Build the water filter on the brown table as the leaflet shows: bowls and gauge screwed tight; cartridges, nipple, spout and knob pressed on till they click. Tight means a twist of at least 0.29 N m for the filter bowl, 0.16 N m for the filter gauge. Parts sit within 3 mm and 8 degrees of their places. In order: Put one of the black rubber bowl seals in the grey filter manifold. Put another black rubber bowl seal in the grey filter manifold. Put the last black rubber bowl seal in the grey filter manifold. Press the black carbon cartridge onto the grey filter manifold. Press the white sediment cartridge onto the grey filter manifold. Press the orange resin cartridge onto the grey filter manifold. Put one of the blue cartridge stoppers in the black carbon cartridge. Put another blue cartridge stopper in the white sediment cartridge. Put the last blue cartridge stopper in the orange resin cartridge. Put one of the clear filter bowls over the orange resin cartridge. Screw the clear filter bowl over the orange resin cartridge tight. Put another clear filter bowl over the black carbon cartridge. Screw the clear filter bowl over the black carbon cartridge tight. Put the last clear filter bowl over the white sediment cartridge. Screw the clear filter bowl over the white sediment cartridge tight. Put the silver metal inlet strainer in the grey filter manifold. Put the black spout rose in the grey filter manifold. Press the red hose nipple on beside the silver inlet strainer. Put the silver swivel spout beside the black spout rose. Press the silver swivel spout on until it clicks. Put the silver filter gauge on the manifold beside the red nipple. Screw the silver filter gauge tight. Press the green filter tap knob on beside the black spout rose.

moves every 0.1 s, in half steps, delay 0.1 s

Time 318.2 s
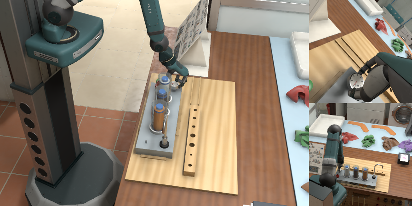C542 R528760565484599500599516496023t516518624i518566625m507546562e478620564

R497504501
R494502499
R496502500
R495500501
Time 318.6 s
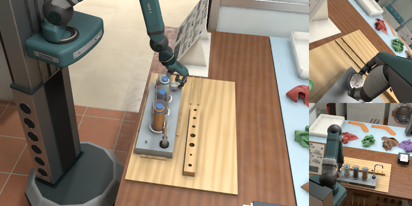C542 R528759565484599500599516496023t517518624i516567625m507546562e478620564

R495500501
R493504500
R497506501
hold
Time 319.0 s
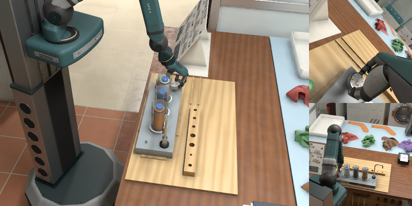C542 R528759566484599500599516496023t517519624i515568625m507546562e478620564

R498508499
hold
R497508501
Rt502528492
R497506501
R496504502
hold
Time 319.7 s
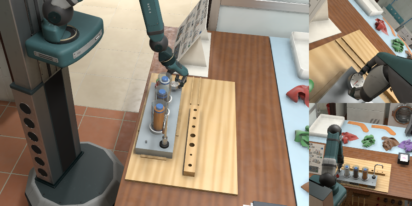C542 R528760566484599500599516496023t517519624i515568625m507546562e478620564

R497504501
R497506498
hold
R497508501
R496506502
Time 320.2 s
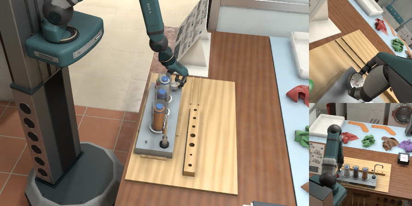C542 R528760566484599500599516496023t517519624i515568625m507546562e478620564

R497504505
R498504503
R498504499
R498506499t502528492
